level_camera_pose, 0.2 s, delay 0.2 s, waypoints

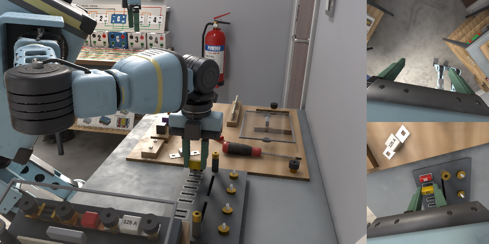R 27 398 704, 0 100 0, 97 1 -23, 28. L -209 209 1530, 0 100 0, 32 0 -95, 110. Base. Camera 1255, 0 39 92, 100 0 0
R507599426500600500597501477028 L448552632500600500532500405110 B500500500

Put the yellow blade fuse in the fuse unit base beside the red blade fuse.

R507602426500600500598500478000
